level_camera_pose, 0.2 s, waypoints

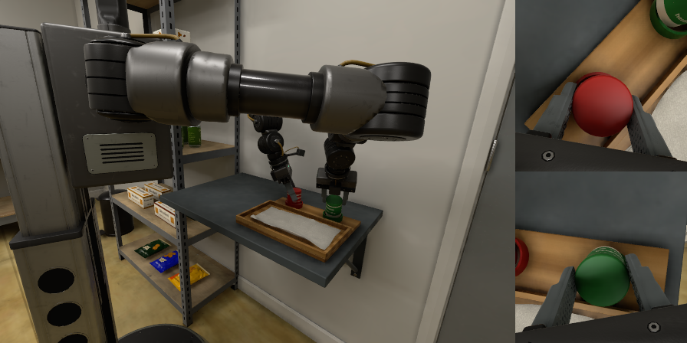R 257 294 731, 19 85 49, 94 -1 -34, 51. L 143 317 829, 45 89 -7, -17 0 -99, 51. Base. Camera 377, 1 27 96, 100 -3 0
R564573433519585549594499466051 L536579457545589493483500401051 B500500500

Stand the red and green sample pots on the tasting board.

R564573433517586548594500466041 L536579457544589493482501402041
